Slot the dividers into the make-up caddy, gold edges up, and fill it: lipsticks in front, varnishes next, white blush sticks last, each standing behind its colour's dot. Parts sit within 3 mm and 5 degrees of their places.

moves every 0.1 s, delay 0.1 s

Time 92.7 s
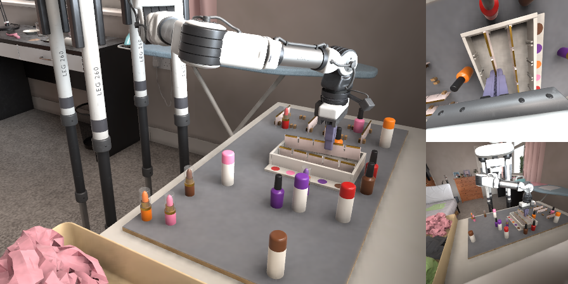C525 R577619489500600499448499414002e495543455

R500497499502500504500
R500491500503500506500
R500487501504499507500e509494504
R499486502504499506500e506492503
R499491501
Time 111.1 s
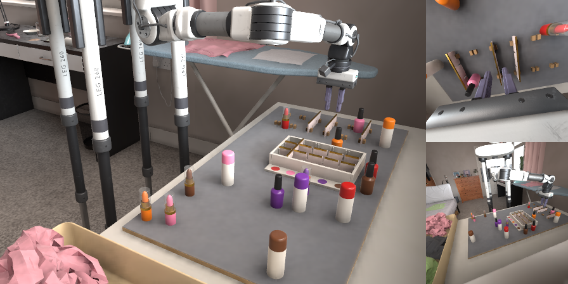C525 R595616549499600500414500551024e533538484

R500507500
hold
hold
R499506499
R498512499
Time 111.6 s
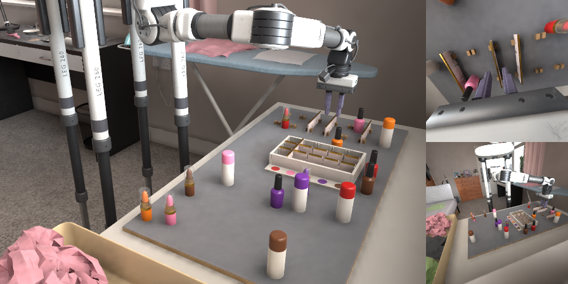C525 R595619549500600500414500551024e534540485

R499517500
R500518500e502508502
R500514500e500504500
R500508500
hold
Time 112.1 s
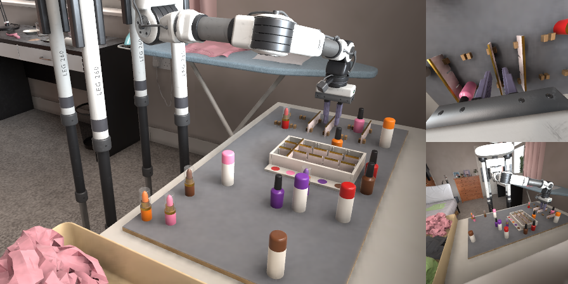C525 R594626548500600500414500551024e534544485

hold
R500500500500500500476
hold
hold
hold
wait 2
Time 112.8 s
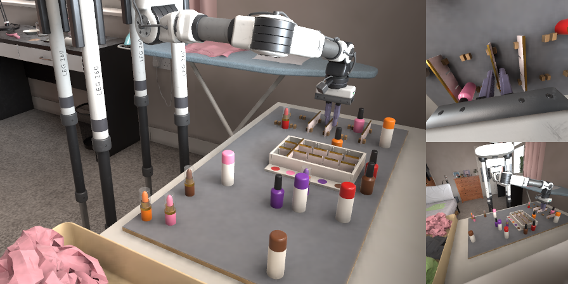C525 R594627549500600500414500551006e534544485

hold
hold
R500489499
R499476498
R498463494e493478493
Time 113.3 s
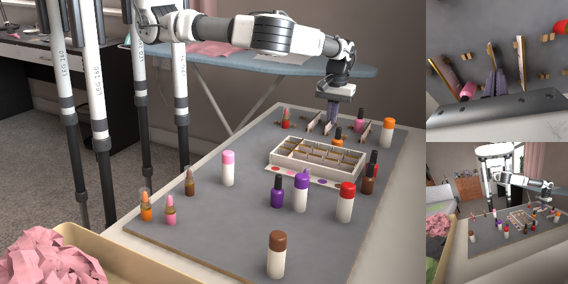C525 R594624548500600500414500551002e534544485

R496456488501500500500e488476488
R493455479e482475483
R490460471501500500500
R488469463501500499500
R486477457
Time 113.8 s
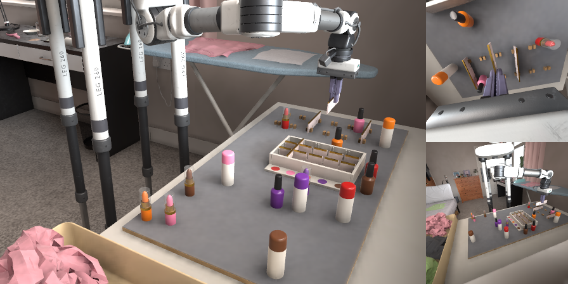C525 R592604540501600501414500551002e526532477

R485484453502501500500e464491472
R485490452502501500500e464495474
R484495451501500499500e462499475
R484499451501500499500e463501478
R484503451502500499500e463504480
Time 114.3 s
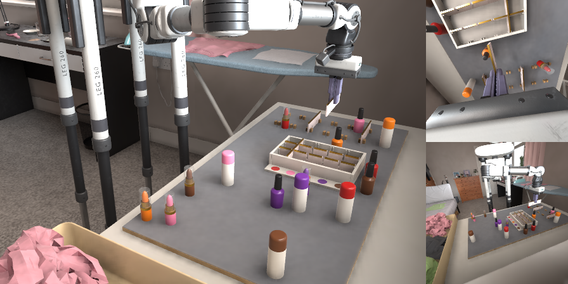C525 R583596512503600504414500551002e508529463

R485506451e464507482
R485514453501500499500e468511485
R487522458e473514488
R490530470e483516492
R495534482500500500500e491518495
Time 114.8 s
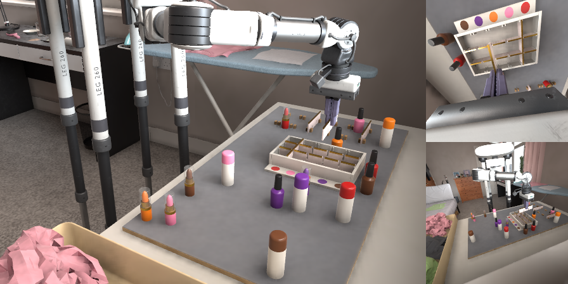C525 R575603488504600507414500551002e490533454

R498527492e498513498
R499517498
R500507500
hold
hold
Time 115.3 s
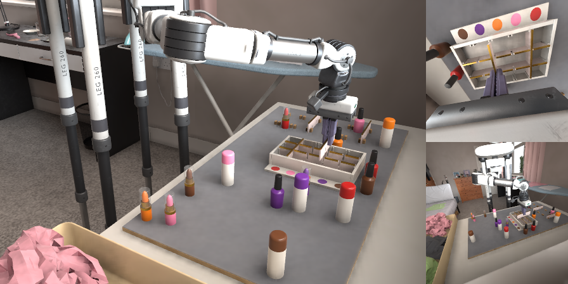C525 R574613485504600507414500551002e488540452

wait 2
R499504500501500499500
R499508500
R499509500501500500500
R500507499
R500504498
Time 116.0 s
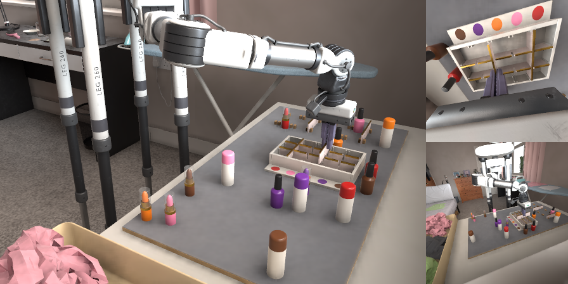C525 R574616485504600508414500551002e487542452

R499502498499500500500
R499503499497500501500
R500504500495500503500
R500506500495500504500
R501506501496500503500
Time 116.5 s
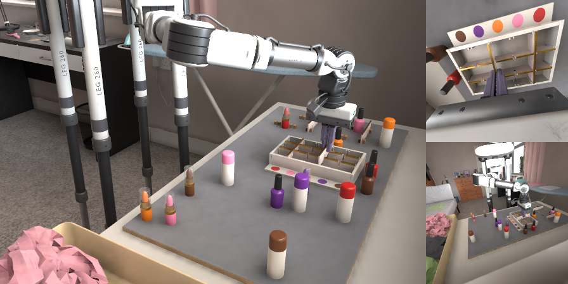C525 R574618485502600503414500551002e489541452

R500504500497500501500
R500501500
hold
hold
R500509500e503502501
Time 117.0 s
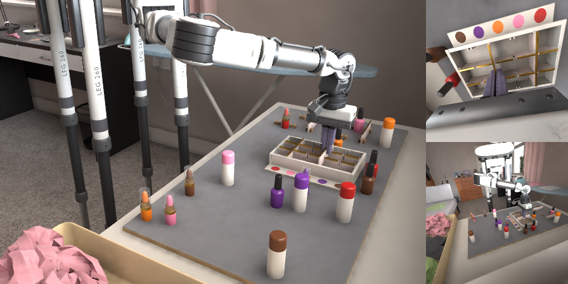C525 R574620485500600500414500551002e492541453

R500517501e504507501
R500515500e504508501
R500508500500500500511e500503500
hold
hold
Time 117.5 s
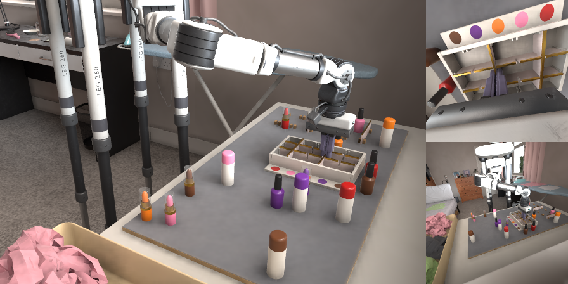C525 R574625485500600500414500551002e493543454

hold
hold
hold
hold
hold
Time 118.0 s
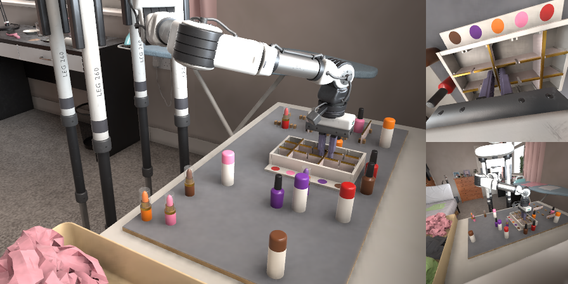C525 R574625485500600500414500551013e493543454

hold
R500490500
R500478501
R500464503
R501458509500500500511e500477502
